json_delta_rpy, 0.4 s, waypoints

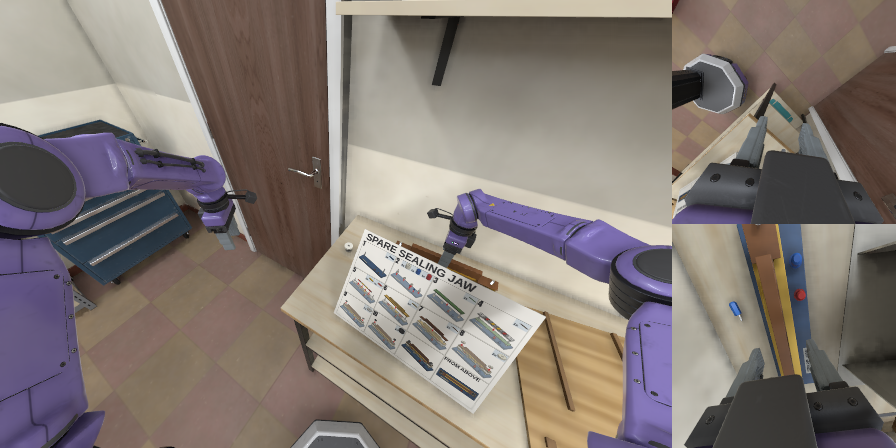R 610 -335 126, 0 0 -100, -87 49 0, 62. L 562 329 226, -1 0 -100, 99 14 -1, 46. Base. Camera 133 4 708, 72 3 -69, 5 -100 0

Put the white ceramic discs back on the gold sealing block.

{"right": {"position": {"x": 0.0, "y": 0.1, "z": 26.5}, "rotation": {"roll": 0.0, "pitch": 0.2, "yaw": 0.0}}, "left": {"position": {"x": 26.5, "y": 16.1, "z": -63.9}, "rotation": {"roll": 0.0, "pitch": -0.6, "yaw": -0.4}}}
